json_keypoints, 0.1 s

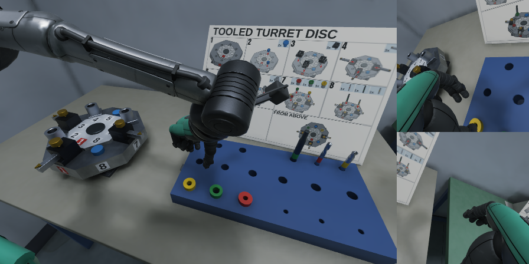R 373 -400 306, 0 1 -100, 90 -43 0, 96, tips 15 -12 123, 21 106 124, 4 106 125, -13 107 122, -28 104 102. L 398 111 102, -1 2 -100, -70 -71 -1, 43, tips 15 -18 124, 24 -75 126, 6 -76 125, -10 -40 66, -21 -39 59. Base. Head 17 32. Camera 152 27 387, 72 25 -64, 29 -96 -4
{"right": {"points": [373.1, -401.0, 426.0, 320.4, -375.6, 306.2, 425.3, -425.1, 305.7], "thumb": [15.0, -12.0, 123.1], "index": [21.1, 105.6, 124.2], "middle": [4.0, 106.3, 125.3], "ring": [-12.5, 106.7, 121.6], "little": [-28.1, 104.4, 102.2]}, "left": {"points": [399.0, 108.5, 222.2, 375.5, 89.0, 102.0, 419.9, 133.9, 102.6], "thumb": [14.8, -17.6, 124.4], "index": [24.1, -75.2, 125.5], "middle": [6.3, -76.3, 125.4], "ring": [-10.0, -40.0, 66.1], "little": [-21.2, -38.6, 59.0]}, "base": [0.0, 0.0, 0.000], "head": [0.300, 0.555]}

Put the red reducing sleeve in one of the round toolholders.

{"right": {"points": [372.6, -401.7, 426.0, 320.0, -376.0, 306.3, 425.0, -425.5, 305.8]}, "left": {"points": [382.9, 45.2, 216.7, 360.1, 24.1, 96.7, 404.6, 68.3, 96.8], "thumb": [15.1, -17.4, 124.4], "middle": [5.6, -75.8, 125.4], "ring": [-10.0, -40.1, 65.7], "little": [-20.9, -38.7, 59.1]}}
